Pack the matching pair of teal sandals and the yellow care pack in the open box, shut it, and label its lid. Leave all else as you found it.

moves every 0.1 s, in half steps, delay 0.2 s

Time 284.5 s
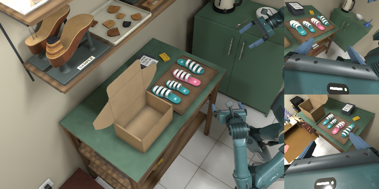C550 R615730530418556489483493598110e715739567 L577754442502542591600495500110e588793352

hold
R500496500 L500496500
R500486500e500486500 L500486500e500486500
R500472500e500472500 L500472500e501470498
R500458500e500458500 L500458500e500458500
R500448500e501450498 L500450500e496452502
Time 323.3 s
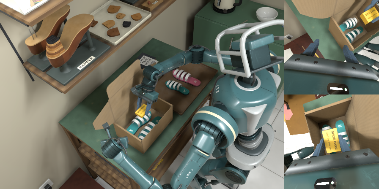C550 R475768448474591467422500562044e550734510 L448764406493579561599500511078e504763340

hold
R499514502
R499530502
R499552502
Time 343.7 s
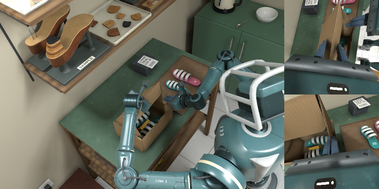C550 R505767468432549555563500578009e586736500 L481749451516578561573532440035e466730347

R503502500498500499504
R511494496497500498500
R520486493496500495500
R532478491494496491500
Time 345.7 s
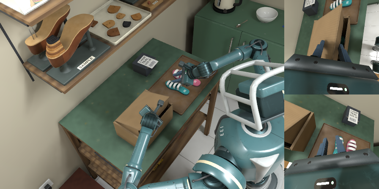C550 R519765502437566541513456589026e625727506 L490766444507572569568547444053e467739335

R486524562527482490500 L514516488491500488509
R483524562527482490500 L513524490
R482524561527480490500 L512532491
R482524561527480490500 L510538493
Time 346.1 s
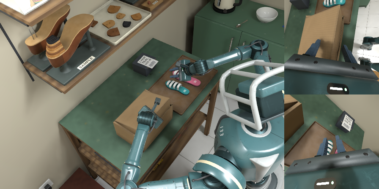C550 R516770516436562546497438578026e625729506 L492769442515577563572535440072e467740335

R482524561527480490500 L506538495
R479524562527482490500 L504534498
R479526562527482490500e479502502 L501528498
R477528560527480490500e479500502 L500520500
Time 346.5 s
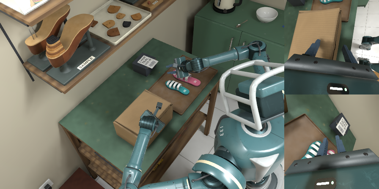C550 R513775529434557548481425563026e623730506 L494776441515576563572535440072e468743334

R476528559527480490500e472502501 L500512500e500500500
R474528555527480490500 L500506500e499494502
R475526551526482489500
R481522538520488493500
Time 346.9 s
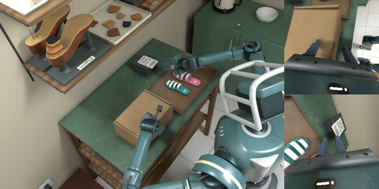C550 R508780542431553549467416543026e617731506 L494779441515576563572535440072e468743334

R486514522512492497500 L500504500
R493508510
hold
R500500500500500500500
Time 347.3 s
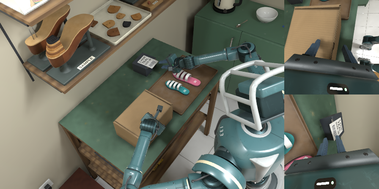C550 R504784549429550550459413529026e613732506 L494779441515576563572535441072e468743334

hold
hold
R495504504
R490508507
R482514511
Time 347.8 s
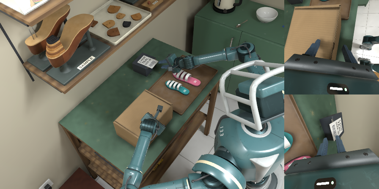C550 R504785550429550550459413529026e612732506 L494779441515576563572535441072e468743334

R475518516
R471520518
R470518520
R471510518
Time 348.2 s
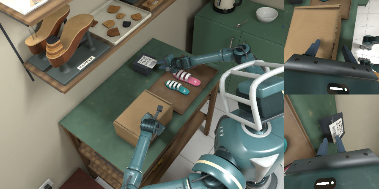C550 R499788553429550550459413529026e606734505 L494779441515576563572535441072e468743334

R474504515
R480502513
R488502509500500500488
R496496505
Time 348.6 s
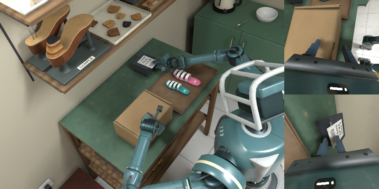C550 R493789556429550549459413529026e599735504 L494779441515576563572535441072e468743334

R497490500500500500485
R498490499
R500490500
hold
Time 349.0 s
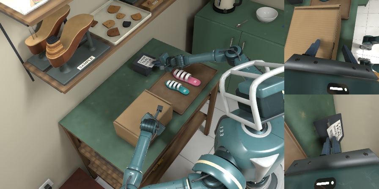C550 R493788557429550550459413529007e598734504 L494779441515576563572535441072e468743334

hold
hold
R500500500500500500493
hold
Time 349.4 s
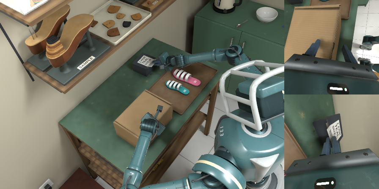C550 R493787557429550550459413529007e598733504 L494779441515576563572535441072e468743334

hold
R501506498498500499500
hold
hold
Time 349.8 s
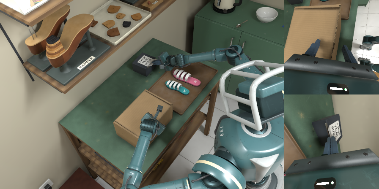C550 R493786557429549550460413528000e598733504 L494779441515576563572535441072e468743334

R504498498 L500492500
R505488496e506480502 L500478500
R510468490e514468505 L500452500498500499500
R513448482 L500434497498500499460
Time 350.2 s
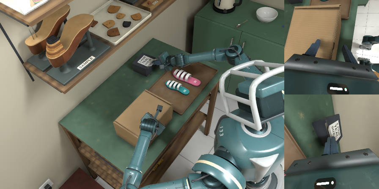C550 R493786557429550550459413528000e598732504 L494778441515577562573534440071e468742334

R513438470 L487434500497496498460
R509438452500500500500 L468448503491492496460
R503440432 L438468503484488491460
R498446419500502500500 L415488504480484487460
